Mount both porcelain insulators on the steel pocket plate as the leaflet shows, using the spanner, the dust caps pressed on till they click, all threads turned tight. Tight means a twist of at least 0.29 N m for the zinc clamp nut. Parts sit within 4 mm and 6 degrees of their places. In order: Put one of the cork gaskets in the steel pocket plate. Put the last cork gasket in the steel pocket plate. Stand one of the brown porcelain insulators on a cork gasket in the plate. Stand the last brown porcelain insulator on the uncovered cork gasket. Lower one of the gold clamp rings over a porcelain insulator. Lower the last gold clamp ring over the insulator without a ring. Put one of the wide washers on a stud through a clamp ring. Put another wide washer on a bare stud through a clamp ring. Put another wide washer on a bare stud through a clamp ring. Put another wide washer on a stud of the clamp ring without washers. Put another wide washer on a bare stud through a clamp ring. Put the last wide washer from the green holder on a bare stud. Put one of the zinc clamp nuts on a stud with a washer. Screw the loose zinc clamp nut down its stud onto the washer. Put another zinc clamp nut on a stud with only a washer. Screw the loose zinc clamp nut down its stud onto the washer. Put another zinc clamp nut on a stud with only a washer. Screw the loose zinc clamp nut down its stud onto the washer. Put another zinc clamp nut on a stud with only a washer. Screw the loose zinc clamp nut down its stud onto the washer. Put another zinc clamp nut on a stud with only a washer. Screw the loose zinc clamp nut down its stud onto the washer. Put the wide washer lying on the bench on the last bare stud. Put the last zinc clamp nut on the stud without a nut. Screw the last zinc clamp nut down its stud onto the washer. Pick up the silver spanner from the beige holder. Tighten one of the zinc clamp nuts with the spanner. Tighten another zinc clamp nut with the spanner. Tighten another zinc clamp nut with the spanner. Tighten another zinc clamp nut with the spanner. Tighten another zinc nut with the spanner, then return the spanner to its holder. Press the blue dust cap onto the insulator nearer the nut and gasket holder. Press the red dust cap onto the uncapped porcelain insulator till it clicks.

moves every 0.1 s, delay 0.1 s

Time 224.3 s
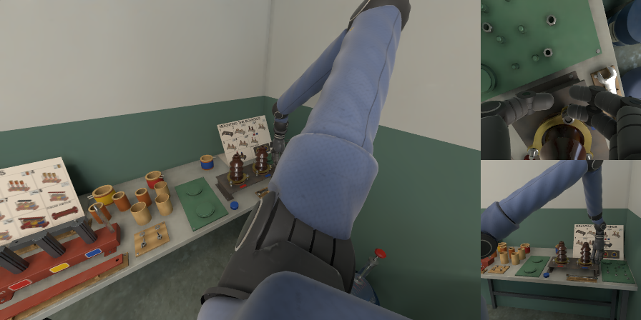C533 R554643457500600500511500401020t500478658i515520660m485520660e584481376 E432532

R481500495500500501500
R482500491500500503500
R484500485500500504500
R496498487500500501500
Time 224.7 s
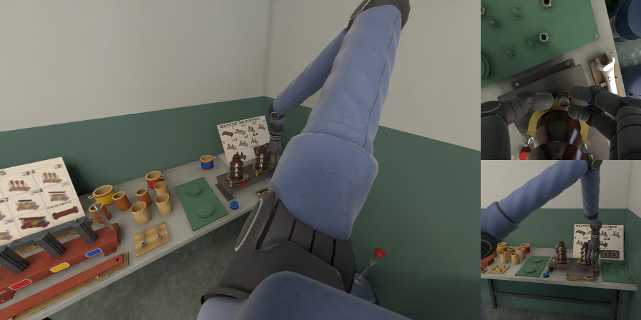C533 R546643452497600500511500401020t500478658i515520660m485521660e586481375 E432532

R507498493500500497500
R513499494
R516500491t500504499
R513500486t500506498
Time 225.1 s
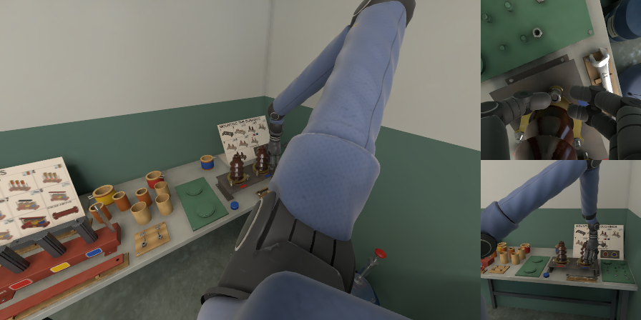C533 R549642451500600500512500401025t500472660i515520660m485520660e586479374 E432532

R508500483t500509497
R508500488t500511496
R511500499t500509497
R512499518500500499500t500501500
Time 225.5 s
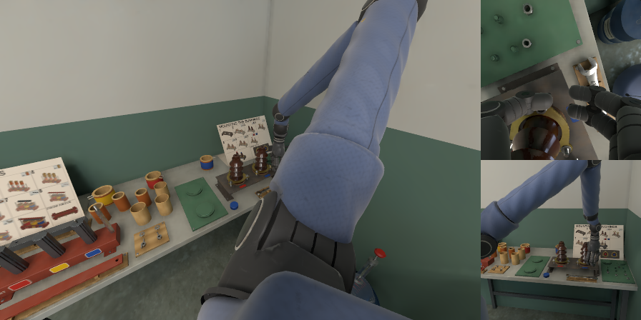C533 R553643447499600500511500401017t500480658i515520660m485520660e587478372 E432532

R508499530t500497501
R502500527
R496499516
R491497501
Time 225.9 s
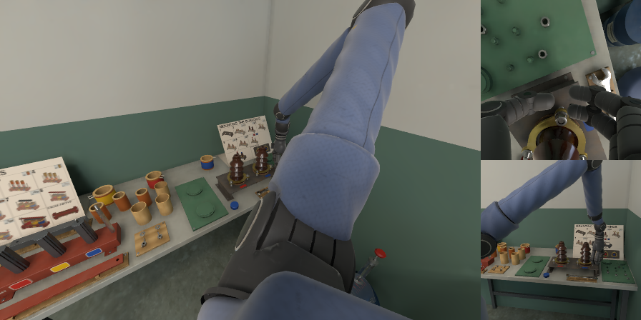C533 R556643458500600499511499401019t500479658i515520660m485520660e584482376 E432532

R487497490
R485498491
R482499496500500501500
R482500491500500503500
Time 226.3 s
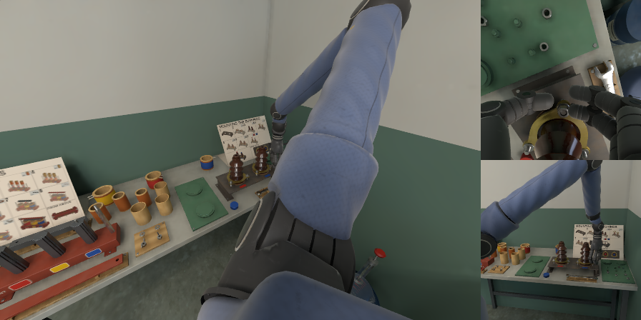C533 R550643456500600500511500401020t500478658i515520660m485522660e583482377 E432532

R484500485500500504500
R496498487500500500500
R507498493500500497500
R513499494
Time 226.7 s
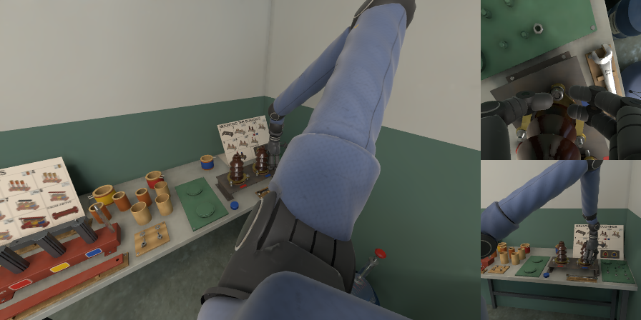C533 R547643451499600500512500401023t500475659i515520660m485520660e585480375 E432532

R516500491
R512500485t500506499
R507500482
R508500488t500511497
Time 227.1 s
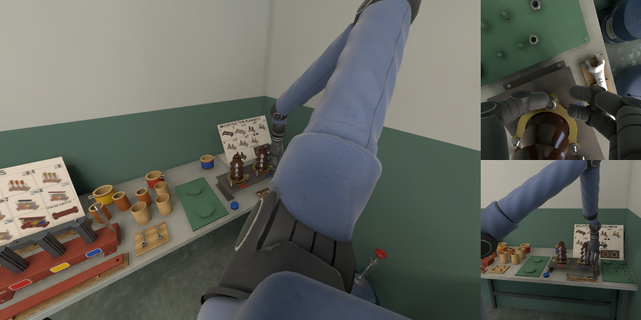C533 R552643447500600500511500401024t500474660i515520660m485520660e586478372 E432532

R511500499t500509497
R512499518t500502499
R508499531t500498500
R502500527500500499500t500496501
